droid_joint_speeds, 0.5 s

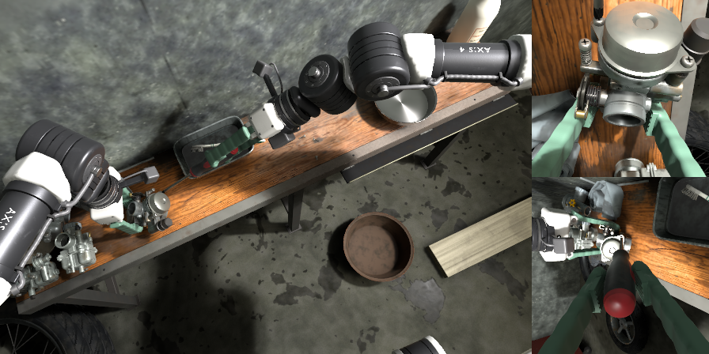R joints 137 23 -91 90 -35 9 -30, 741 87 170, 15 79 -59, 28 -61 -74, 26. L joints 150 27 -119 74 -72 15 -146, 760 317 30, 0 4 -100, -98 21 1, 42. Torso joints 42. Camera 421 102 805, 35 -11 -93, -42 -91 -5

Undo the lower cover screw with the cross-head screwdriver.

[0.26, -0.03, -0.42, 0.03, 0.36, 0.11, -1.75, 1.00, 0.01, 0.00, 0.00, 0.01, 0.00, 0.00, 0.00, 0.73, -0.003]
